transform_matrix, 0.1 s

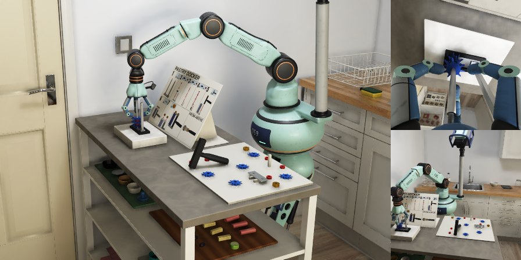R 594 -210 962, 0 0 -100, 31 95 0, 47, tips 0 -32 133, 28 16 133, -27 16 133. Base. Camera 1498 1942 1717, -46 -82 -33, -88 48 1
matrix: -0.951 0.309 -0.005 0.594 0.309 0.951 0.001 -0.210 0.005 0.000 -1.000 0.962; gripper: 0.047; thumb: 0.000 -0.032 0.133; index: 0.028 0.016 0.133; middle: -0.027 0.016 0.133
base: 0.000 0.000 0.000

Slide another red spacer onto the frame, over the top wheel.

matrix: -0.951 0.309 -0.004 0.594 0.309 0.951 0.001 -0.210 0.004 0.000 -1.000 0.984; gripper: 0.048; middle: -0.028 0.016 0.133
